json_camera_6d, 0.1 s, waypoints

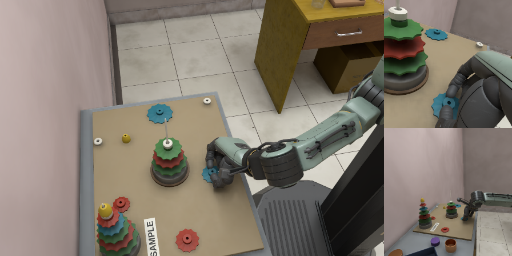R 52 118 882, -37 62 69, -17 -78 60, 6, tips 23 37 128, 25 72 131, 8 52 85, -14 49 76. Camera 782, 0 -62 -79
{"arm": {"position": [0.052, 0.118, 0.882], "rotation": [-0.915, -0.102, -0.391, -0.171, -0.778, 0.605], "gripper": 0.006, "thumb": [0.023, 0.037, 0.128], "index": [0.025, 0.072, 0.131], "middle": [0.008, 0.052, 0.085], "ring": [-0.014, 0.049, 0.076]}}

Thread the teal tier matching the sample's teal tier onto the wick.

{"arm": {"position": [0.052, 0.118, 0.882], "rotation": [-0.915, -0.097, -0.392, -0.178, -0.775, 0.607], "gripper": 0.000, "thumb": [0.024, 0.051, 0.122], "index": [0.027, 0.057, 0.123], "middle": [0.008, 0.052, 0.081], "ring": [-0.014, 0.049, 0.074]}}
